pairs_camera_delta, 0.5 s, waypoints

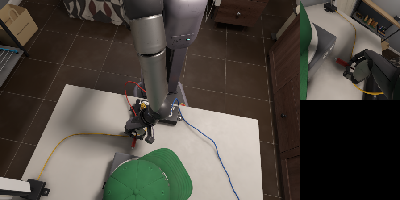R -54 143 733, 6 74 67, -92 -21 32, 0, tips 15 31 90, 16 44 91, 6 38 53, -8 36 47. Base. Camera 755, 2 -46 -89

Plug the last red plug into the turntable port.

position x=-1 y=+12 z=+0 rotation rx=-0.2 ry=+0.1 rz=+0.0 thumb thumb_x=+1 thumb_y=+10 thumb_z=-5 index index_x=+2 index_y=-9 index_z=-6 ring ring_x=+0 ring_y=+0 ring_z=+0 | base forward=+0 left=+0 turn_left=+0.0
